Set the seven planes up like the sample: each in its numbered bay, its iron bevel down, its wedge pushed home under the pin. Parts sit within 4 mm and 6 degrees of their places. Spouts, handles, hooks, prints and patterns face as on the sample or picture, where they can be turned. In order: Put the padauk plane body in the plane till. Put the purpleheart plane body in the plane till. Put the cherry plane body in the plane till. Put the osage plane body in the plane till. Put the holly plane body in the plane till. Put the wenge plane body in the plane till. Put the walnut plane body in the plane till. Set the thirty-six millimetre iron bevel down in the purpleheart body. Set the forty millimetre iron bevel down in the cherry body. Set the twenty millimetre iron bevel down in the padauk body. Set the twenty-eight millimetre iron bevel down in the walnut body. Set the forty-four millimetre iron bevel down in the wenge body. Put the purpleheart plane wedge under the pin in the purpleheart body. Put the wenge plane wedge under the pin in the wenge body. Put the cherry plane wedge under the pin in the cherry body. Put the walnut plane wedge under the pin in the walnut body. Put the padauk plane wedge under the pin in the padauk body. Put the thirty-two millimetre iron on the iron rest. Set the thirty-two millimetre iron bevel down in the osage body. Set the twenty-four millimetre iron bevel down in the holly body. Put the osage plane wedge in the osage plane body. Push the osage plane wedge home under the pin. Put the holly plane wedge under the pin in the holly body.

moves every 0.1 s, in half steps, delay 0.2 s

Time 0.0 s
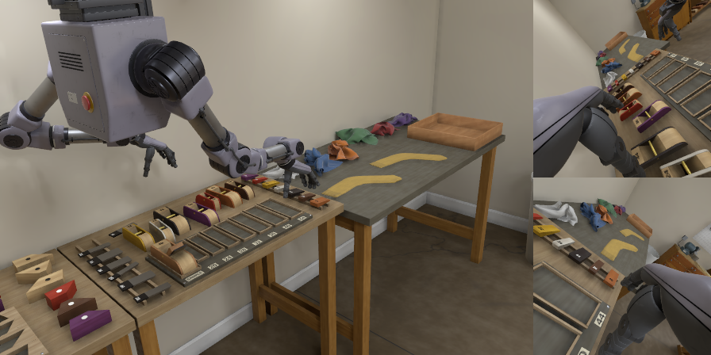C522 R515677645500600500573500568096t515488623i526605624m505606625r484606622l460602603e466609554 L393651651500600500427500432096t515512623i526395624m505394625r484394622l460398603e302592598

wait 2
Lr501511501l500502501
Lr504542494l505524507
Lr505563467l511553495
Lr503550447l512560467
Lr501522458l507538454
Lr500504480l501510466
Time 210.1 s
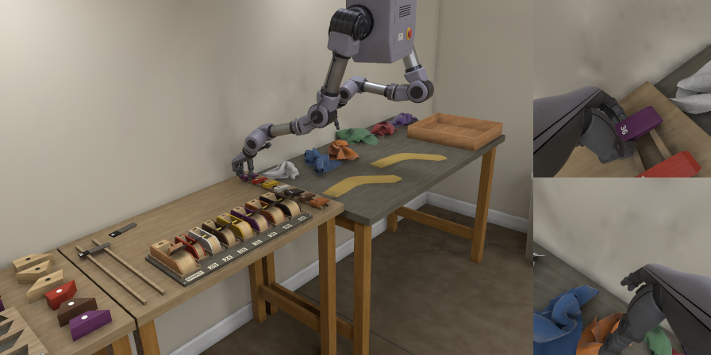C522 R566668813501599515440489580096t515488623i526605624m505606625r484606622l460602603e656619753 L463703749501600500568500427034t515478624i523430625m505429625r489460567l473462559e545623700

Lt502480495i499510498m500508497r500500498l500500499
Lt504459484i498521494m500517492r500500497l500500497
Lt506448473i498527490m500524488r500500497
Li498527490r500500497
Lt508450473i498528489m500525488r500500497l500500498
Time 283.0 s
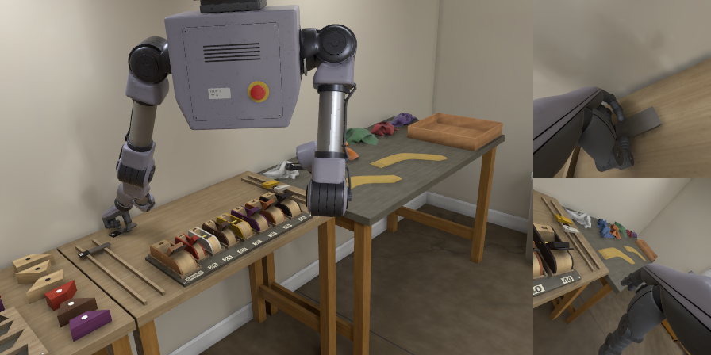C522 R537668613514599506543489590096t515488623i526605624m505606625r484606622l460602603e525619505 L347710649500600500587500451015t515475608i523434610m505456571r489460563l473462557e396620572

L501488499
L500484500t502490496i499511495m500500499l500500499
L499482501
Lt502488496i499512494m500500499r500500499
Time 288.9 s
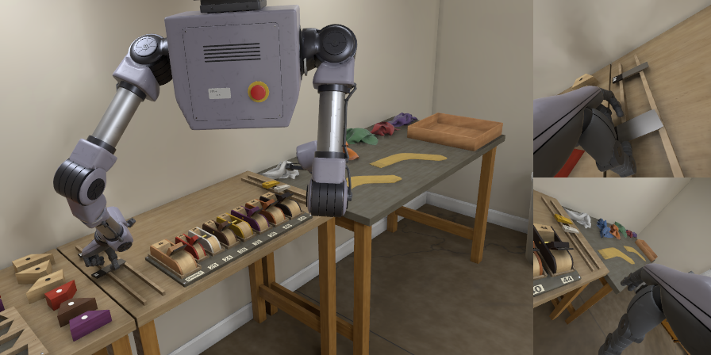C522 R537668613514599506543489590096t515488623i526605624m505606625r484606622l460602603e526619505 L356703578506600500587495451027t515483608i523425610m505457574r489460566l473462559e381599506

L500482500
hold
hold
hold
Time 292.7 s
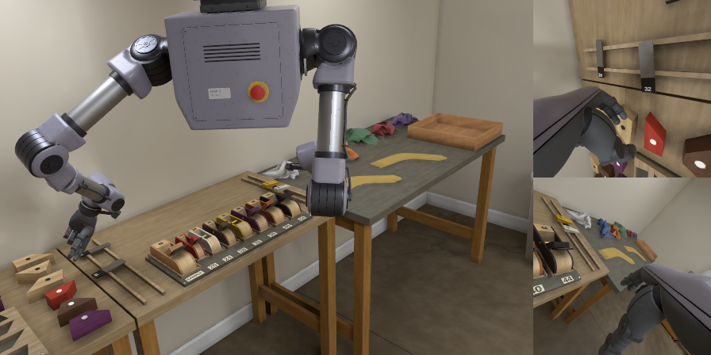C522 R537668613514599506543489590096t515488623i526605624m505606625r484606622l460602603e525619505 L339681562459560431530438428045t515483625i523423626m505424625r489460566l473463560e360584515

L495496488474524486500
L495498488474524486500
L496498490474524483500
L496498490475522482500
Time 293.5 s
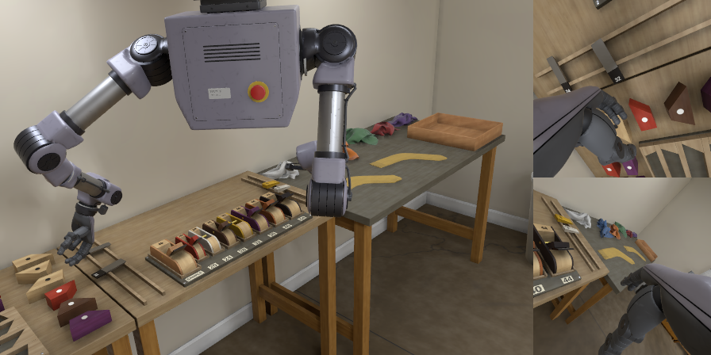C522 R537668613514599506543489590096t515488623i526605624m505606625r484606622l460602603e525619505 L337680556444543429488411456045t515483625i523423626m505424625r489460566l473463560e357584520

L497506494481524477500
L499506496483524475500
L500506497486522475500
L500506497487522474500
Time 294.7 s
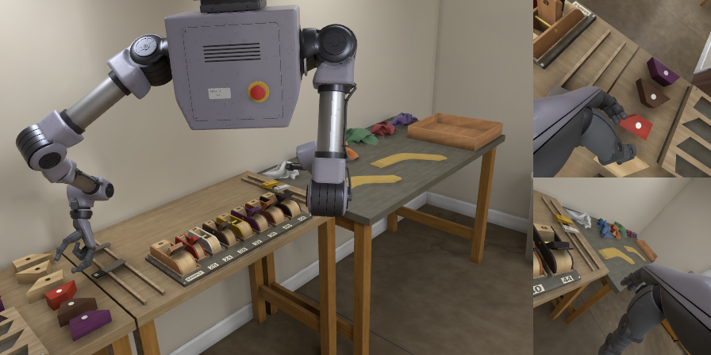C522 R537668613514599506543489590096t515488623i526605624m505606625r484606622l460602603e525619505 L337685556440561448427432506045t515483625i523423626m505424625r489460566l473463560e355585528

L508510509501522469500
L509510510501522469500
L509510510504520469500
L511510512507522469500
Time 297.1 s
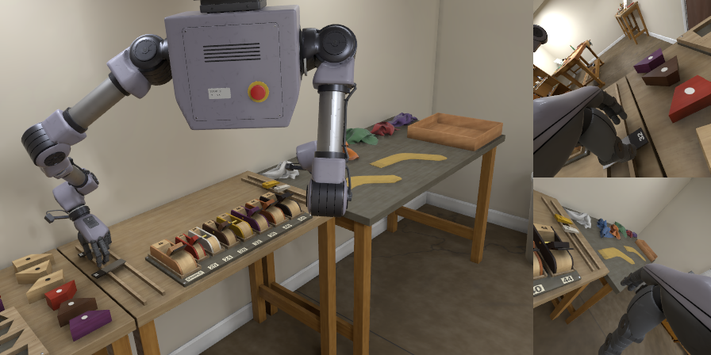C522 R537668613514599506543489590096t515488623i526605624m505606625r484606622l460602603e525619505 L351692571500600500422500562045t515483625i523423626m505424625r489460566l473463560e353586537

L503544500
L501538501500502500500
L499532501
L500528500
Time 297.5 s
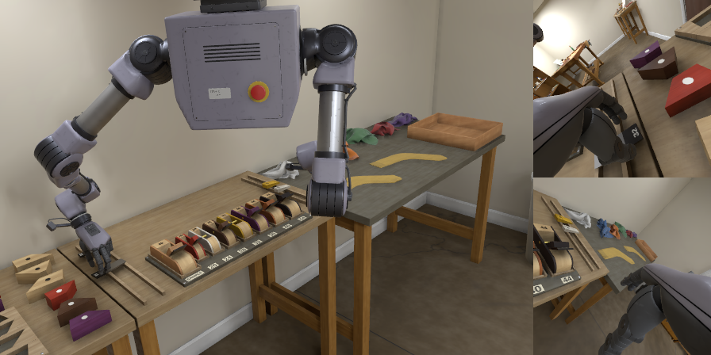C522 R537668613514599506543489590096t515488623i526605624m505606625r484606622l460602603e525619505 L351701571501600500422500563045t515483625i523423626m505424625r489460566l473463560e360597539

L500516500
hold
hold
Lt500497500i500503500m500502500
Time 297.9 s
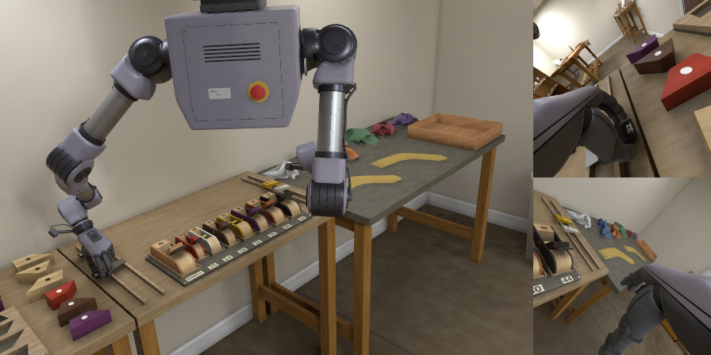C522 R537668613514599506543489590096t515488623i526605624m505606625r484606622l460602603e525619505 L351705572501600500422500563045t515483625i523423626m505424625r489460566l473463560e363601541

L500500500t500494500i499506500m500505500
Lt500494500i499506500
Lt500495500i499507500m500505500
Lt500495500i499507500m500505500
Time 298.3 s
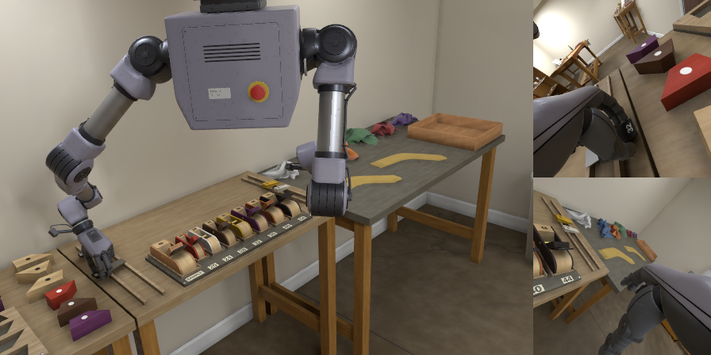C522 R537668613514599506543489590096t515488623i526605624m505606625r484606622l460602603e525619505 L351705572500600500422500563035t515478625i523428626m505428625r489460566l473463560e363600541

Lt500495500i499507500m500505500
Lt500500499i500502499m500505500
Lt501488497i499508497m500504498r500500499
Lt504467488i499517494m500513494r500500497l500500498
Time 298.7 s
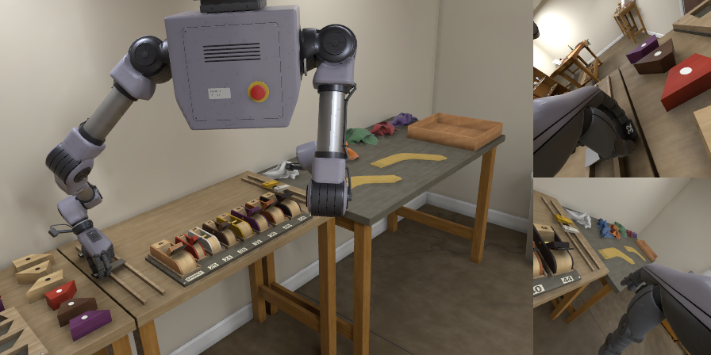C522 R537668613514599506543489590096t515488623i526605624m505606625r484606622l460602603e525619505 L351705571500600500422500563029t514476625i522433626m505432626r489460566l473463560e363600541

Lt507451475i498526490m500521489
Lt508448471i498528488m500523488r500500497l500500497
L500500500i498529488m500524488r500500497
Lt508450472l500500498
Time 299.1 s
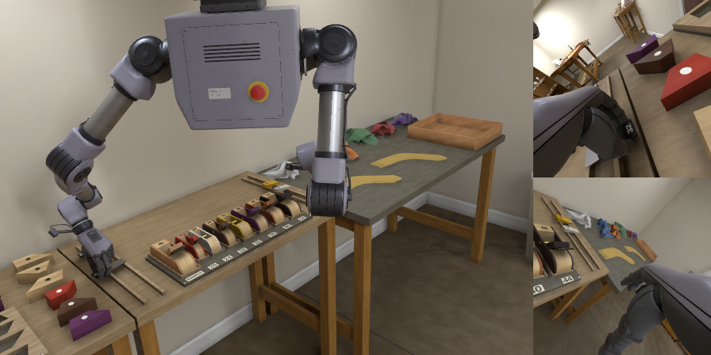C522 R537668613514599506543489590096t515488623i526605624m505606625r484606622l460602603e525619505 L351705571500600500422500563026t514474624i522434625m505433625r489460563l473463558e363600541

Lr500500497l500500498
Ll500500498
L500496500r500499497l500500498
L500478500499498501500
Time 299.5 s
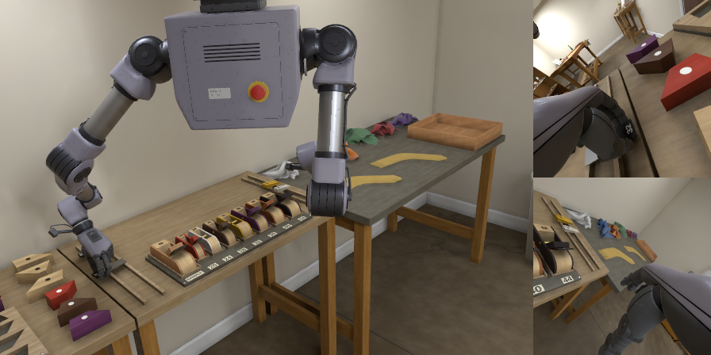C522 R537668613514599506543489590096t515488623i526605624m505606625r484606622l460602603e525619505 L351705571500600500422500563025t513474624i522434625m505433625r489460560l473463555e364601541

L504456502496494501500t510450471r500499498l500499498
L524440511493484501500
L549434521489472502500
L570438526484466501500r500499499l500499499
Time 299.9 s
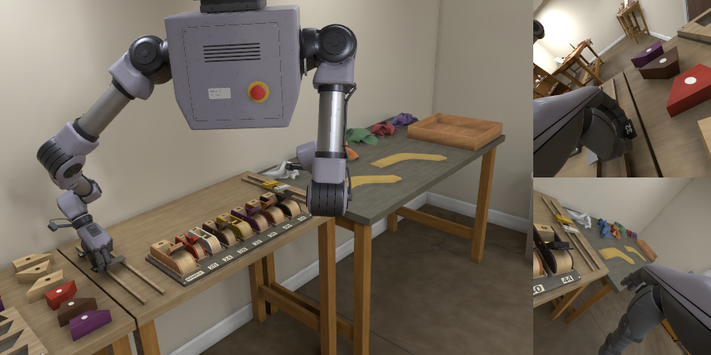C522 R537668613513599506543489590096t515488623i526605624m505606625r484606622l460602603e526619505 L352698572499600498420501560025t513474624i522434625m505433625r488459557l473462553e360596539

L581446529483466499500
L586456532483466499500
L589460535483464499500r500499499l500499499
L588466534483464496500
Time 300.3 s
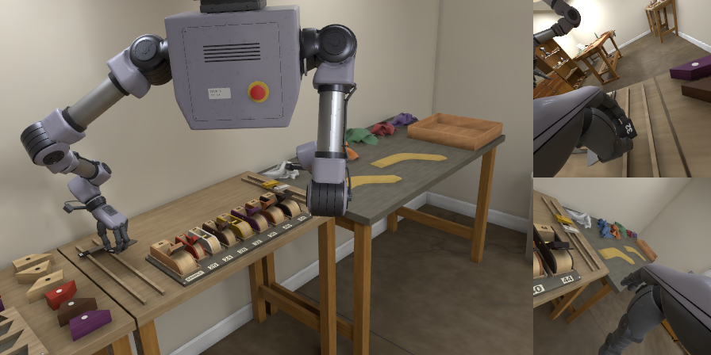C522 R537668613514599506543489590096t515488623i526605624m505606625r484606622l460602603e525619505 L371684578500599484407505535025t514473624i522434626m505433625r488458556l472461552e352585538

L588470534485464495500
L592472535485464495500
L589474535483466494500
L591476534485466492500
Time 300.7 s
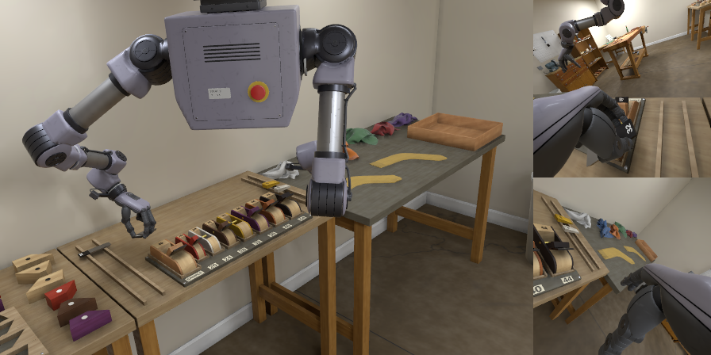C522 R537668613514599506543489590096t515488623i526605624m505606625r484606622l460602603e525619505 L390677585507596473401510508025t514473624i522434626m505433625r488457555l472460551e354588538

L588478534485466492500
L591480534485466492500
L591482534486466491500
L591484534488464490500
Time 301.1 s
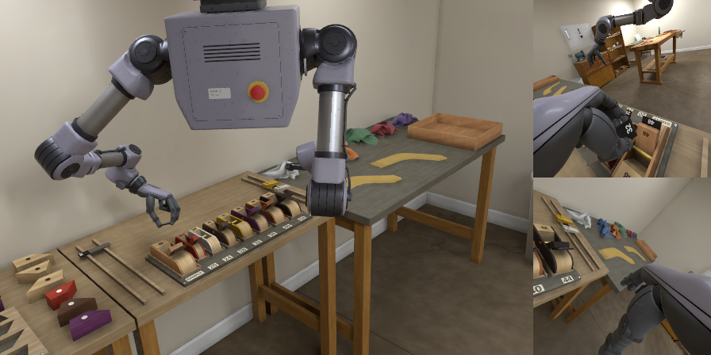C522 R537668613514599506543489590096t515488623i526605624m505606625r484606622l460602603e525619505 L411672592520591465403514481025t514473624i522434626m505433625r488457555l472460551e362598536

L591486534488464490500
L591488534489466488500
L589490532491466487500
L589494532491466487500
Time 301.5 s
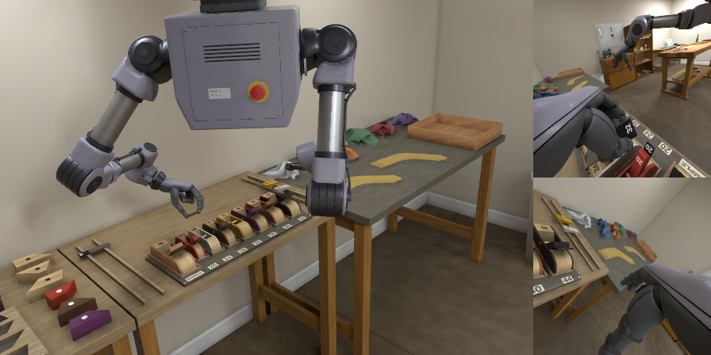C522 R537668613514599506543489590096t515488623i526605624m505606625r484606622l460602603e525619505 L429669598535586463411518458025t514473624i522434626m505433625r488457555l472460551e372606534

L591496534491466487500
L593500534492464486500
L592506532494464484500
L586516532494466484500
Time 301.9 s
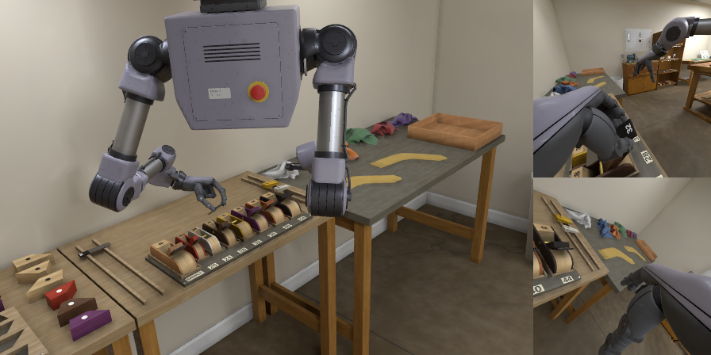C522 R537668613514599506543489590096t515488623i526605624m505606625r484606622l460602603e525619505 L453668607555578470430523432025t514473624i522434626m505433625r488457555l472460551e397619528

L577524530495470486500
L553532522496476490500
L524532511499482493500
L504520504t510450471
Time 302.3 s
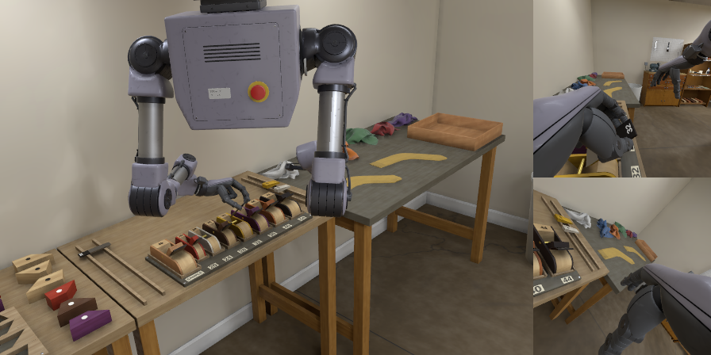C522 R537668613514599506543489590096t515488623i526605624m505606625r484606622l460602603e525619505 L470673613568570480450525418025t514473624i522434626m505433625r488457555l472460551e418623527

hold
hold
hold
L497504503499500499500
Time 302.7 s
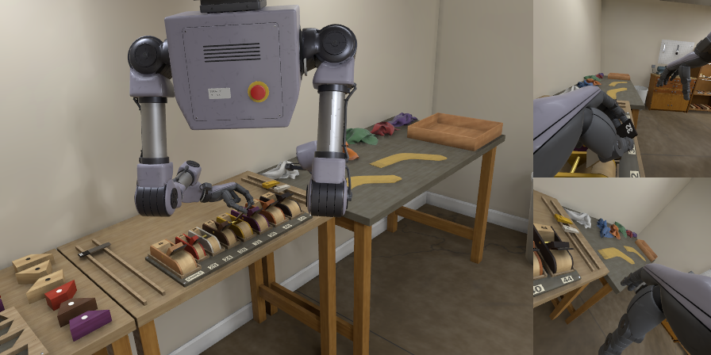C522 R537668613514599506543489590096t515488623i526605624m505606625r484606622l460602603e525619505 L470675614570569483453526416025t515473624i522434626m505433625r488457555l472460551e419623527

L495510507499502496500
L494514508
L491516508
L491510502
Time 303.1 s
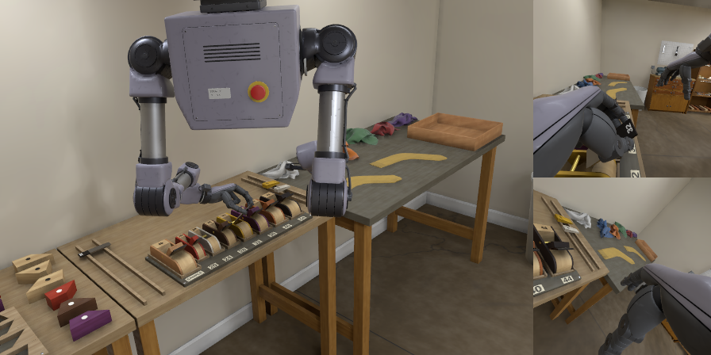C522 R537668613514599506543489590096t515488623i526605624m505606625r484606622l460602603e525619505 L470677615571568482453527416025t515473624i522433626m505433625r488457555l472460551e418623528

L492504497499502501500
L496506501491510508500
L498514510485520516500
L496522520482526519500
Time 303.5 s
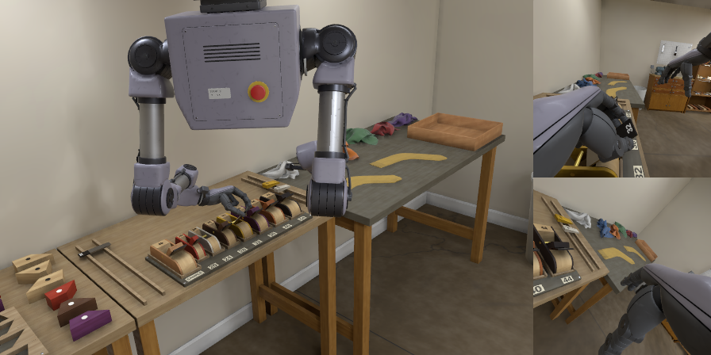C522 R537668613514599506543489590096t515488623i526605624m505606625r484606622l460602603e525619505 L468679615570568480452525416025t515473624i522434626m505433625r488457555l472460551e416624530

L492528521481528520500
L488532525482526519500
L488532525485522516500
L488526519491512511500
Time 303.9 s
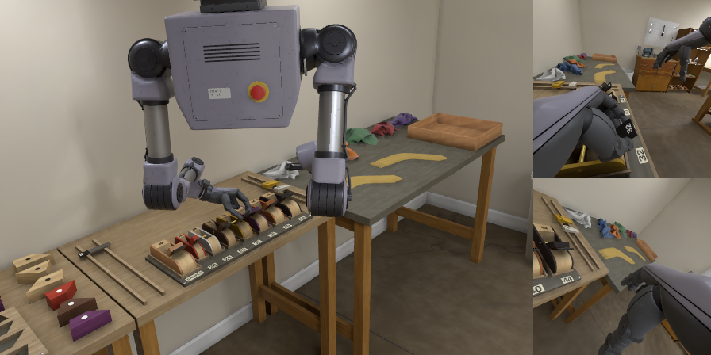C522 R537668613514599506543489590096t515488623i526605624m505606625r484606622l460602603e525619505 L466685618555573458434507425025t515473624i522434626m505433625r488457555l472460551e420626543

L491516514498504504500
hold
L499502501
hold
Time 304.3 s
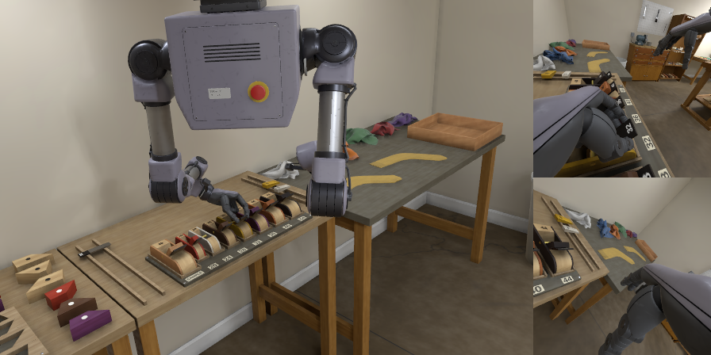C522 R537668613514599506543489590096t515488623i526605624m505606625r484606622l460602603e525619505 L464690621547573450428499431025t515473624i522434626m505433625r488457555l472460551e422627554

hold
Lt507460482i498523491m500519491
Lt502485496i499508498m500507498
Lt500501500i500499500m500500501
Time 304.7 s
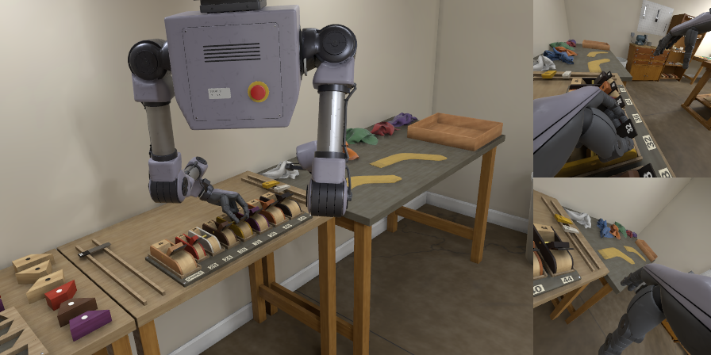C522 R537668613514599506543489590096t515488623i526605624m505606625r484606622l460602603e525619505 L464690621547573450428499431025t515474624i522433626m505433625r488457555l472460551e421627554

Lm500499500
Li500499500
Lt500499499i500499500m500499499
Lt500501500i500497500m500497500
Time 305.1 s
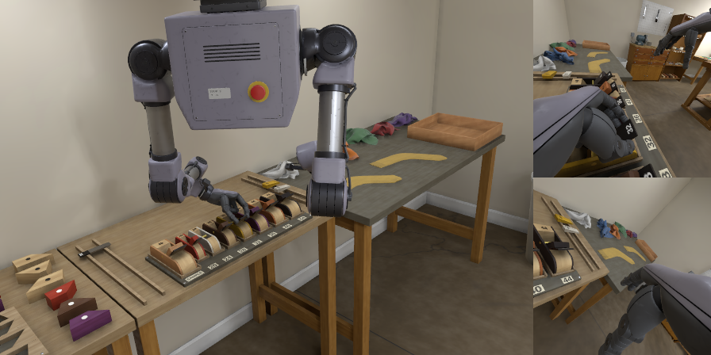C522 R537668613514599506543489590096t515488623i526605624m505606625r484606622l460602603e525619505 L464690621547573451428499431030t515476624i522432626m505431625r488457555l472460551e421627554

Lt500506500i501494500m500493500r500501503l500501502
Lt501507500m500493500r500503506l501502505
Lt500504500i500497500m500496500r500502507l501502506
L499498501t500500501m500500501r500502506l500501505
L488484511500498500500t500498500m500502500r500500505l500500504
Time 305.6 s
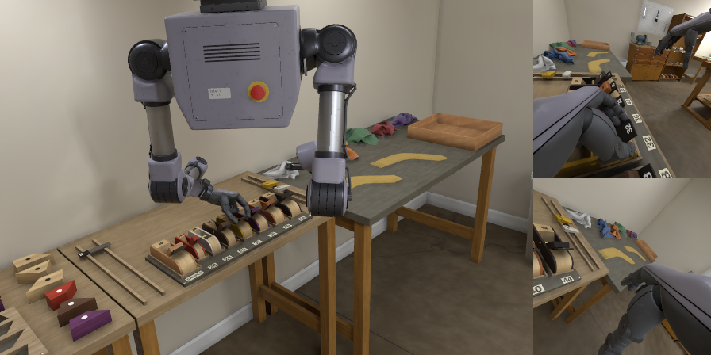C522 R537668613514599506543489590096t515488623i526605624m505606625r484606622l460602603e525619505 L464690621547573450428499431042t515482624i523426626m505424625r488459560l473462554e421627554

L472472517501494501500t500497500i500503500
L442472510505484506500t500496500m500504500r500500502
L418478496508472509500t500490499i500506499m500505499r500501500
L404488487508466512500t500499500i500501500m500501500r500500501
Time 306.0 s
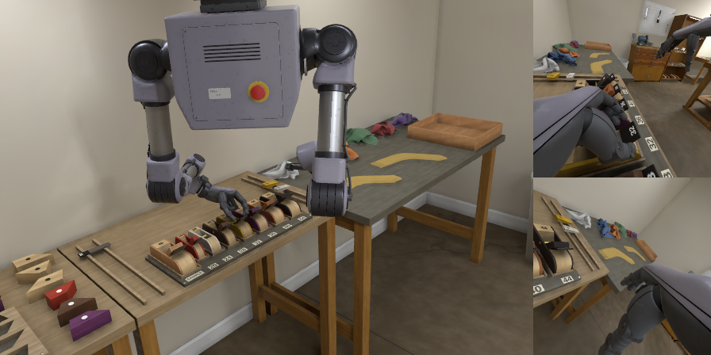C522 R537668613514599506543489590096t515488623i526605624m505606625r484606622l460602603e526619505 L461686624547574452430499429040t515480624i523426626m505426625r489460565l473462559e419627554

L402494484509466513500t500501500m500501500
L399496481509466513500i500499500
L402500479507466513500t500501500
L400502480507464513500
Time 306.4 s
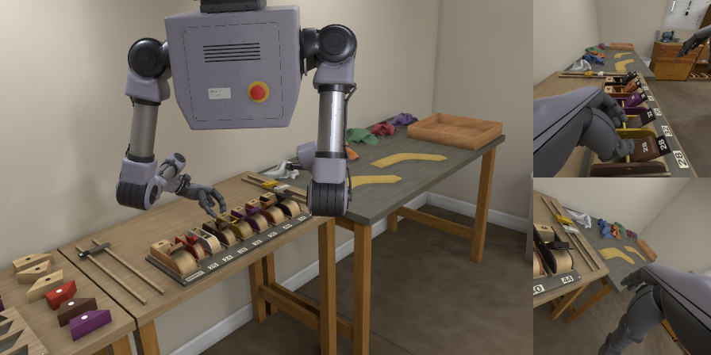C522 R537668613513599506543489590096t515488623i526605624m505606625r484606622l460602603e526619505 L441683623550581468448499415033t515476624i523429626m505429625r489460566l473462559e400623540

L399504479505464514500r500500499
L400504477504466516500
L402506479504466516500
L402506479504464516500
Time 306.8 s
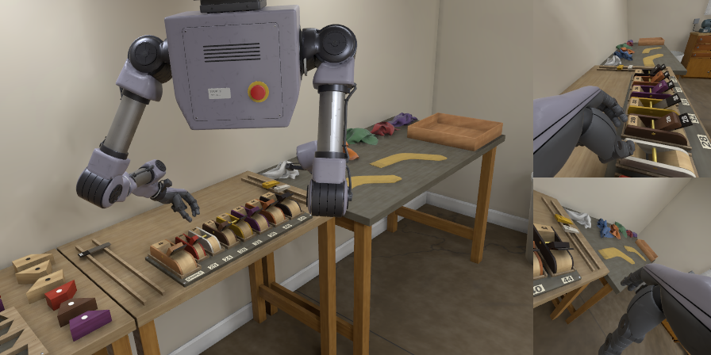C522 R537668613513599506543489590096t515488623i526605624m505606625r484606622l460602603e526619505 L416684618546588487476498403033t515477624i523429625m505429625r489460566l473462559e379609526

L402508479502464517500
L403510477501466518500
L402510479499464517500
L400510477499464517500
